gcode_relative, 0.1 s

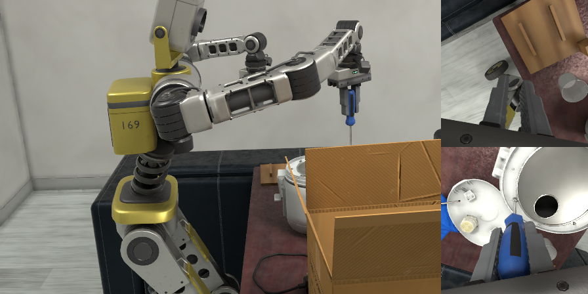R 511 25 319, 2 0 -100, -89 -45 -2, 24. L 290 391 243, -1 0 -100, 69 -73 0, 15. Base. Camera 128 -1618 817, 1 94 -33, 100 -4 -7

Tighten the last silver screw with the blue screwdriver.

T1 G91 G1 X0.5 Y0.1 Z0.6 A0.0 B-0.1 C6.5 S0.0
